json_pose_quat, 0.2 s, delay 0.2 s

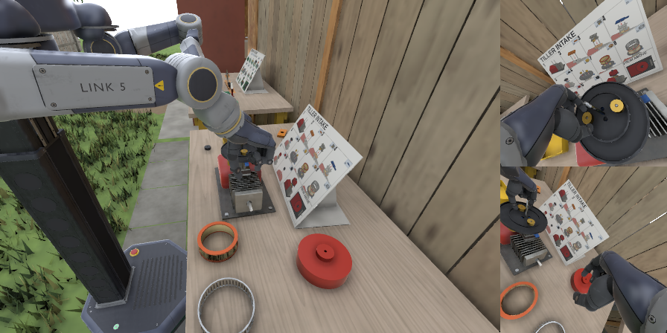R 464 -291 324, 0 1 -100, 91 42 0, 22, tips 15 21 124, 15 72 126, 6 44 74, -10 40 66, -21 39 59. L 507 46 221, 0 1 -100, -99 -15 0, 16, tips 14 -25 125, 16 -67 125, 7 -45 63, -11 -42 56, -22 -42 51. Base. Camera 380 -688 606, 18 81 -56, 98 -21 1
{"right": {"position": [0.464, -0.291, 0.324], "rotation": [0.002, -0.537, -0.843, -0.003], "gripper": 0.022, "thumb": [0.015, 0.021, 0.124], "index": [0.015, 0.072, 0.126], "middle": [0.006, 0.044, 0.074], "ring": [-0.010, 0.040, 0.066], "little": [-0.021, 0.039, 0.059]}, "left": {"position": [0.507, 0.046, 0.221], "rotation": [0.004, -0.759, 0.651, 0.001], "gripper": 0.016, "thumb": [0.014, -0.025, 0.125], "index": [0.016, -0.067, 0.125], "middle": [0.007, -0.045, 0.063], "ring": [-0.011, -0.042, 0.056], "little": [-0.022, -0.042, 0.051]}, "base": [0.000, 0.000, 0.000]}

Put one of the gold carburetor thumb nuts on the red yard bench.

{"right": {"thumb": [0.015, 0.022, 0.125], "little": [-0.021, 0.039, 0.060]}, "left": {"position": [0.504, 0.046, 0.220], "rotation": [-0.001, -0.469, 0.883, 0.004], "gripper": 0.015, "thumb": [0.015, -0.027, 0.125], "index": [0.015, -0.066, 0.126], "middle": [0.006, -0.044, 0.072], "ring": [-0.010, -0.041, 0.064], "little": [-0.021, -0.039, 0.059]}}
